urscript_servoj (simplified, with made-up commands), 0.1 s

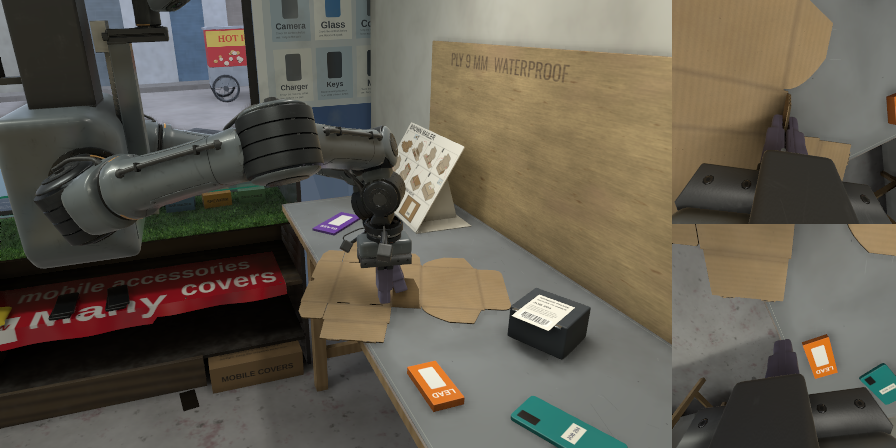R joints 114 36 -120 96 -72 17 67, 524 -239 137, 1 0 -100, 99 -17 1, 0. L joints 77 4 -81 56 -64 -11 112, 629 -75 52, 23 -36 -91, -41 -88 24, 6. Torso joints 391. Base. Camera 207 -1049 637, 25 89 -37, 96 -28 -3
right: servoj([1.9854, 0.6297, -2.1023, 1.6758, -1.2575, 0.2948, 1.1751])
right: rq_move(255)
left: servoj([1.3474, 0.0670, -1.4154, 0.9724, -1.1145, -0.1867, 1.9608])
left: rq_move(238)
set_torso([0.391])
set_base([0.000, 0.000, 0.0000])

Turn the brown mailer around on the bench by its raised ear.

right: servoj([1.9846, 0.6296, -2.1023, 1.6754, -1.2567, 0.2945, 1.1750])
left: servoj([1.3153, 0.0484, -1.3655, 0.9212, -1.0656, -0.2589, 2.1052])
left: rq_move(254)
set_base([0.000, 0.000, 0.0001])
